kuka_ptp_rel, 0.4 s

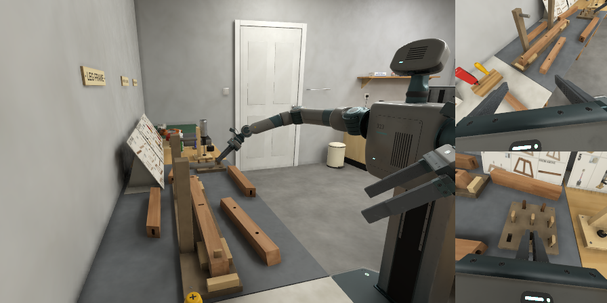R joints 61 88 -80 73 -62 27 -31, 605 -788 52, 73 -1 -68, -2 -100 0, 9. L joints -9 101 19 129 -74 41 -7, 535 325 282, 56 -52 -64, -71 -70 -6, 128. Torso joints 595. Base. Camera 935 692 514, -25 -93 -26, -97 26 -1

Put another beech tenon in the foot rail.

R: PTP_REL {A1 4.07, A2 1.78, A3 3.87, A4 6.42, A5 -13.60, A6 5.66, A7 13.99}
R: GRIP(0.0)
